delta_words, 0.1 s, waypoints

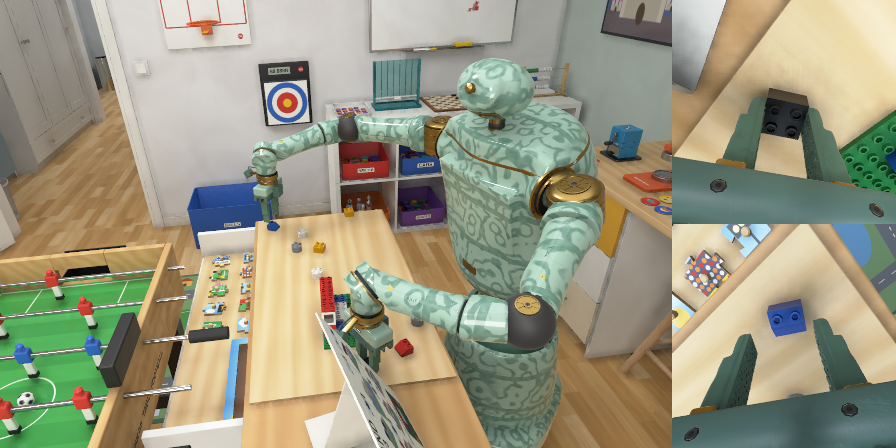R -249 718 1349, -2 100 -1, 38 1 93, 48. L 36 750 715, 0 100 0, -56 0 83, 31. Base. Camera 780, -2 49 87, 100 4 0

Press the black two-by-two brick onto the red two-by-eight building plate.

R right 0 L left 12 up 61 away 22 tipaway 0 close 31 B500500500
